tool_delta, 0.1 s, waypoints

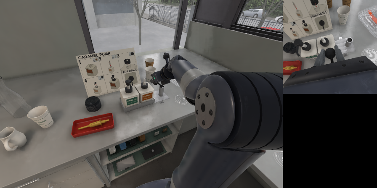R 79 379 573, -31 71 64, 90 -1 44, 32. Base. Head -10 40. Camera 590, 0 64 77, 100 0 0

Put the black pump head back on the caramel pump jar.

R547478542496500503468 B501500500 E502500
